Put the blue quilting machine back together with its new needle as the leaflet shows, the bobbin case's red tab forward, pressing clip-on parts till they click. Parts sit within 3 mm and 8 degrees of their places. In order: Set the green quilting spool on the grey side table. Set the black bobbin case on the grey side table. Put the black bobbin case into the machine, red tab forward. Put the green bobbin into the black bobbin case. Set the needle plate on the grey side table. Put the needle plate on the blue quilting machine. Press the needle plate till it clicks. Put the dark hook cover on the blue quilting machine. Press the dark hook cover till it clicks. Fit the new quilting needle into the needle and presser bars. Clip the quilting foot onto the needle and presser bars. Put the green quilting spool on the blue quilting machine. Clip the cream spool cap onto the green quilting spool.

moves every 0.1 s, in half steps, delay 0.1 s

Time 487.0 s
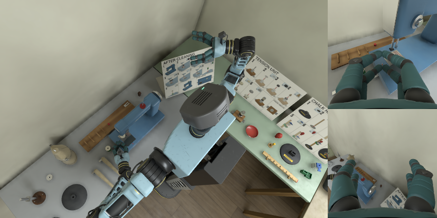C566 R558666394405528513510490599112t519434631i519566631m481566631r481434631e632722401 L469793311475541588596499528000t519506631i519492630m481493631r481508631e466713217

L429504512474524495500
L431506517472522496500
L435508520470520495500
L437508526471518497500
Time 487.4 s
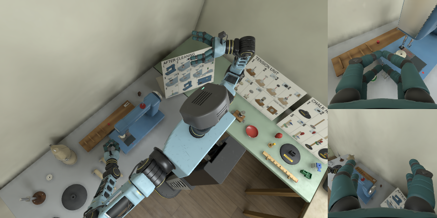C566 R558666394405528513510490599112t519434631i519566631m481566631r481434631e632722401 L458794313488553584599500515000t519506631i519492630m481493631r481508631e464707217

L441506530469518498500
L446506533469516498500
L450506536467516498500
L454506536467514498500e480530536
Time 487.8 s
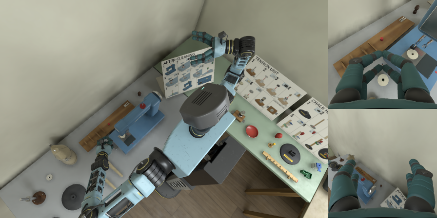C566 R557666394405528513510490599112t519434631i519566631m481566631r481434631e632722401 L449796318497566575600499505000t519506631i519492630m481493631r481508631e462708220

L458506539466512501500e477530544
L465504542466510501500
L471504544467508503500
L478506546466508501500
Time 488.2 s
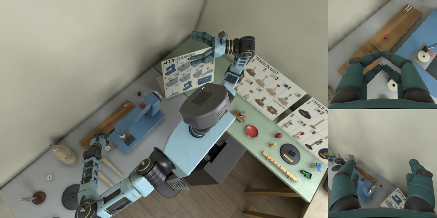C566 R557666394405528513510490599112t519434631i519566631m481566631r481434631e632722401 L442798325502580559600499497000t519506631i519492630m481493631r481508631e458715228

L483506548467506503500
L490504549465506504500
L494504550465504504500
L499504550465504504500
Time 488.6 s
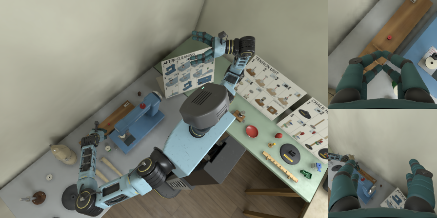C566 R557666394405528513510490599112t519434631i519566631m481566631r481434631e632722401 L440799332503589545600499494000t519506631i519492630m481493631r481508631e455720237

L503504550465502504500
L508504551465502504500
L513504553465500504500
L517506552465500504500
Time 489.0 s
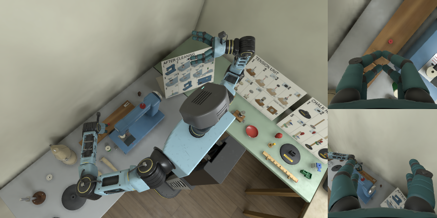C566 R558666395405528513510490599112t519434631i519566631m481566631r481434631e632722401 L440800341503597525600499492000t519506631i519492630m481493631r481508631e453725255

L521506552465500504500
L523506551465500504500
L525504550465498505500
L526504543467498505500
